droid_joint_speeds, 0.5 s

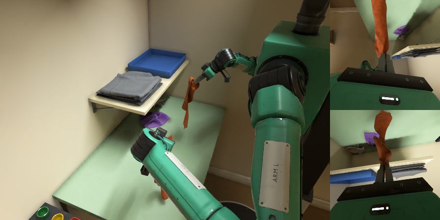R joints 31 45 -49 143 22 -91 55, 471 -163 420, 66 14 -74, -21 98 0, 4. L joints -34 61 23 127 -69 61 100, 382 318 410, 24 -80 -55, 96 12 24, 3. Torso joints 919. Base. Camera 63 836 953, 43 -71 -56, -85 -53 2

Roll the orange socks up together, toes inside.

[0.03, 0.03, 0.03, 0.04, -0.02, -0.04, 0.06, 0.96, 0.00, 0.00, 0.00, 0.00, 0.00, 0.00, 0.00, 0.96, 0.001, 0.000, 0.000, 0.000]
